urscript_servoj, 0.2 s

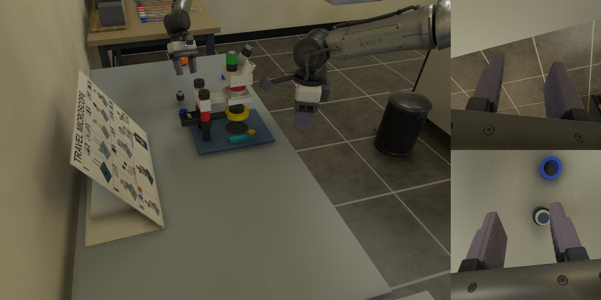R joints 69 39 -105 95 92 -41 -62, 478 -120 137, -3 49 -87, 94 32 14, 47. L joints 75 91 -108 134 66 -67 21, 280 410 233, 0 0 -100, -45 -89 0, 44. Torso joints 463. Base. Camera 645 1016 694, -21 -74 -64, -96 27 -1
servoj([1.1963, 0.6801, -1.8284, 1.6524, 1.5988, -0.7131, -1.0825]) # right
rq_move(128) # right
servoj([1.3176, 1.5872, -1.8872, 2.3365, 1.1561, -1.1650, 0.3631]) # left
rq_move(137) # left
set_torso([0.463])
set_base([0.000, 0.000, 0.0000])

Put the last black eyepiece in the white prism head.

servoj([1.0985, 0.6647, -1.7512, 1.4524, 1.8056, -0.7500, -1.2930]) # right
